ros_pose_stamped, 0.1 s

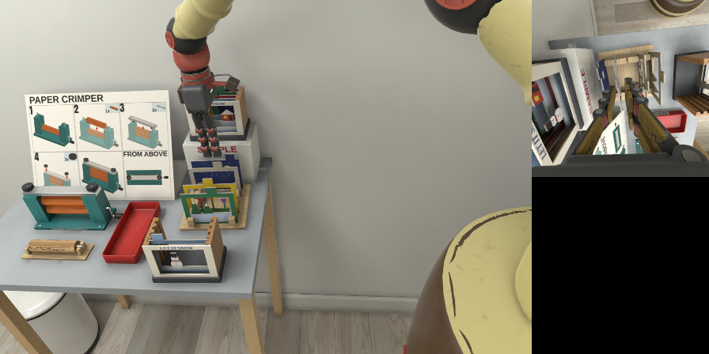R 649 -454 180, -3 0 -100, -10 100 1, 16. Base. Camera 281 300 719, 24 -75 -62, -97 -24 -8
pose: {position: {x: 0.6493, y: -0.4544, z: 0.1804}, orientation: {x: 0.048, y: -0.999, z: -0.003, w: 0.017}}
gripper: {position: 0.0160}
base: {forward: 0.0000, left: 0.0000, turn_left: 0.000}

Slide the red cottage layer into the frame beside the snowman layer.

pose: {position: {x: 0.6490, y: -0.4620, z: 0.1676}, orientation: {x: 0.094, y: -0.996, z: 0.001, w: 0.001}}
